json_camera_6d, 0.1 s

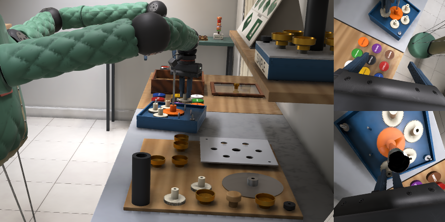R 70 -64 1879, -3 96 27, -90 -14 41, 16. L -29 -226 2069, 7 97 -22, -98 2 -20, 110. Base. Camera 547, 3 -96 -27
{"right": {"position": [0.070, -0.064, 1.879], "rotation": [-0.435, 0.230, -0.871, -0.900, -0.139, 0.413], "gripper": 0.016}, "left": {"position": [-0.029, -0.226, 2.069], "rotation": [0.185, -0.228, -0.956, -0.980, 0.024, -0.195], "gripper": 0.110}, "base": [0.000, 0.000, 0.000]}

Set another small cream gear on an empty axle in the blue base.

{"right": {"position": [0.070, -0.058, 1.880], "rotation": [-0.435, 0.230, -0.871, -0.900, -0.139, 0.413], "gripper": 0.000}, "left": {"position": [-0.029, -0.226, 2.069], "rotation": [0.185, -0.228, -0.956, -0.980, 0.024, -0.195], "gripper": 0.110}, "base": [0.000, 0.000, 0.000]}
